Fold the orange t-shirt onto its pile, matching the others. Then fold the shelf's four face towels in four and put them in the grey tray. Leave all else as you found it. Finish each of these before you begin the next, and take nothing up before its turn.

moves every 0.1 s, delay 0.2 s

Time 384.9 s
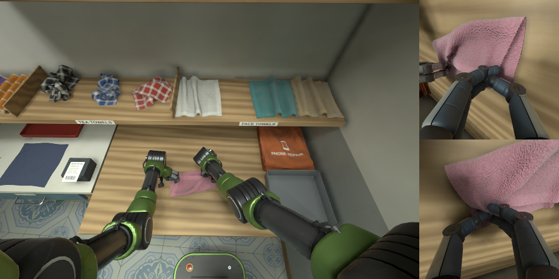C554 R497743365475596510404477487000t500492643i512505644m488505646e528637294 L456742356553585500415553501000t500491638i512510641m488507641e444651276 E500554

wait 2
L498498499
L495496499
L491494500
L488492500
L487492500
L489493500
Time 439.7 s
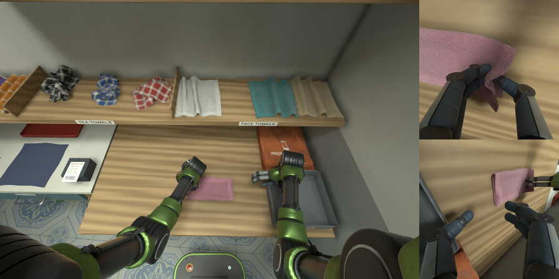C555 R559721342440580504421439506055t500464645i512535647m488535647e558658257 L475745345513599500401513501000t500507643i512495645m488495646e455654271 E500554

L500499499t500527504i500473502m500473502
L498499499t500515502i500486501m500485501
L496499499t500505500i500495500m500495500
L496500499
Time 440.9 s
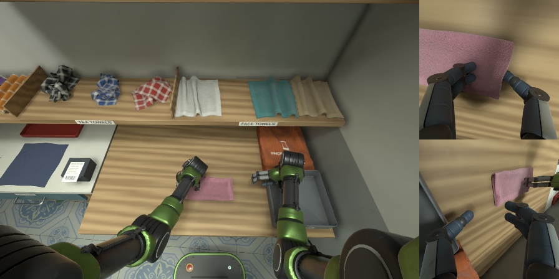C555 R559721342439580504421439506055t500464645i512535647m488535647e558658257 L473745345510599499401510501045t500532646i512469647m488469647e455654271 E500554

L495500499
L496500499
hold
L498499499
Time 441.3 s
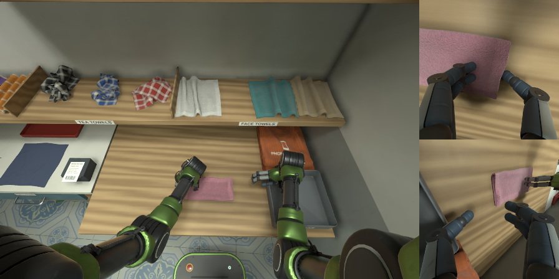C555 R559721342440580504421439506055t500464645i512535647m488535647e558658257 L471746345510599499401510501045t500532646i512469647m488469647e455654271 E500554

hold
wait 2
L498500499
L496500500
L496501500501500500500
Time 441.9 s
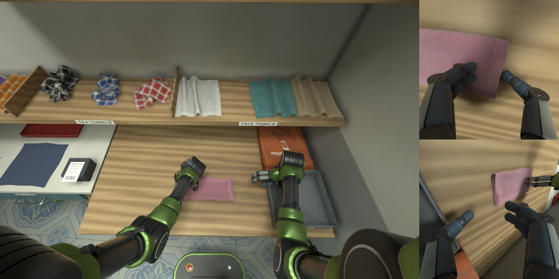C555 R559721342440580504421439506055t500464645i512535647m488535647e558658257 L471746345510599499401510501045t500532646i512469647m488469647e454654271 E500554

L496502500
L497503500
L498504499
hold
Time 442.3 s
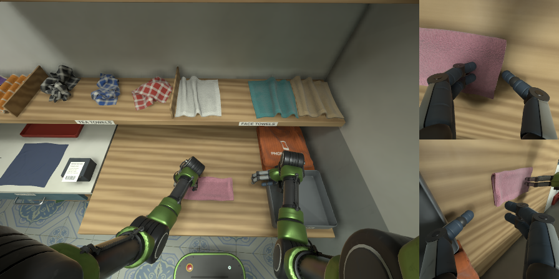C555 R559721342440580504421439506055t500464645i512535647m488535647e558658257 L470746346510600500400510501045t500532646i512469647m488469647e454655271 E500554

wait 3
L500501499
hold
L500501500m500501500
L500502499
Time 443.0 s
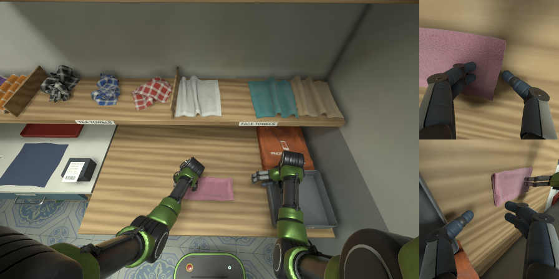C555 R559721342440580504421439506055t500464645i512535647m488535647e558658257 L470747346510600500400510501045t500532646i512469647m488469647e454654271 E500554

hold
hold
hold
L499501499
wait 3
L501502499t500495500i500505500m500505500
L503502499500499499500
L505502499499499498500t500495500i500505500m500505500
L505502499499500497500t500495500i500505500m500505500
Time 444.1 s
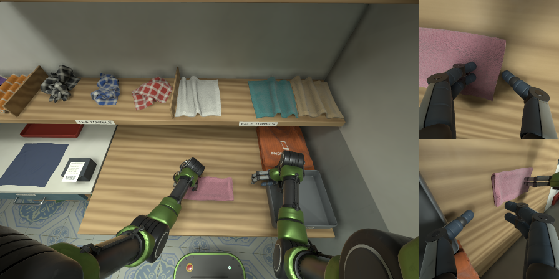C555 R559721343439580504421439506055t500464645i512535647m488535647e558658257 L470747346510600500400510501044t500531646i512470647m488470647e454654272 E500554

L505502499500500496500t500495500i500505500m500505500
L504501499500500496500t500495500i500505500m500505500
L504501498500500495500t500495500i500505500m500505500
L504502498500500495500t500495500i500505500m500505500
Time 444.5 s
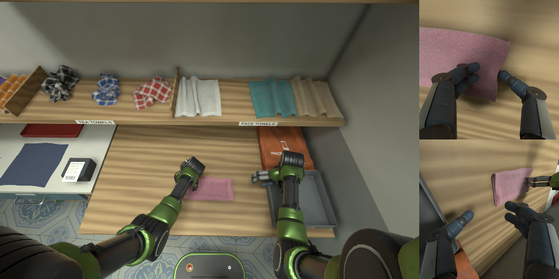C555 R559721343440580504421439506055t500464645i512535647m488535647e558658257 L471747346513599500401513500031t500525645i512477647m488477646e454654272 E500554

L504502498500500494500t500495500i500505500m500505500
L504501499500500494500t500495500i500505500m500505500
L504501499500500493500t500496500i500505500m500505500
L504502499500500492500t500496500i500505500m500505500
